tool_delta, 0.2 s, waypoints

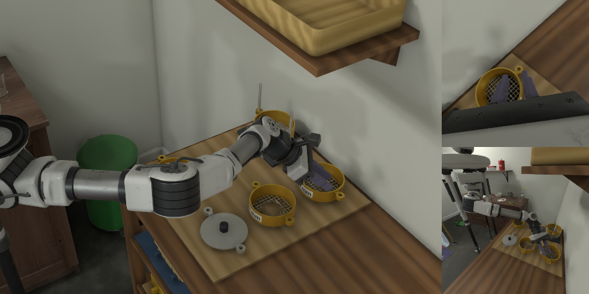R 270 1052 1087, 75 66 -5, -6 -1 -100, 28. Camera 1138, 0 65 76, 100 0 0

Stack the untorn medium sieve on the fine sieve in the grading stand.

R497503506500500500500
